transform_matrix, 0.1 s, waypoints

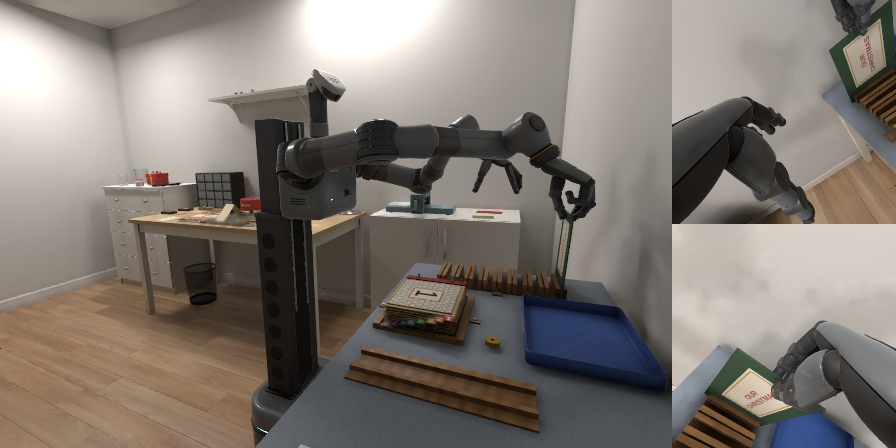R 770 -79 199, 0 0 -100, 100 1 0, 3, tips 17 36 123, 24 56 125, 6 56 125, -13 40 67. L 598 154 233, 0 0 -100, -100 0 0, 96, tips 17 13 122, 29 -106 123, 6 -107 125, -18 -107 121. Base. Camera 655 -1051 348, -46 87 -19, 89 46 -3
right matrix: -0.014 1.000 -0.005 0.770 1.000 0.014 0.000 -0.079 0.000 -0.005 -1.000 0.199; gripper: 0.003; thumb: 0.017 0.036 0.123; index: 0.024 0.056 0.125; middle: 0.006 0.056 0.125; ring: -0.013 0.040 0.067
left matrix: 0.001 -1.000 -0.001 0.598 -1.000 -0.001 0.000 0.154 0.000 0.001 -1.000 0.233; gripper: 0.096; thumb: 0.017 0.013 0.122; index: 0.029 -0.106 0.123; middle: 0.006 -0.107 0.125; ring: -0.018 -0.107 0.121
base: 0.000 0.000 0.000

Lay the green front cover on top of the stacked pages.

right matrix: -0.021 1.000 -0.004 0.771 1.000 0.021 -0.005 -0.079 -0.005 -0.004 -1.000 0.197; gripper: 0.000; thumb: 0.017 0.039 0.123; index: 0.023 0.052 0.125; middle: 0.006 0.052 0.125; ring: -0.013 0.040 0.066
left matrix: 0.000 -1.000 -0.001 0.599 -1.000 0.000 0.001 0.155 -0.001 0.001 -1.000 0.233
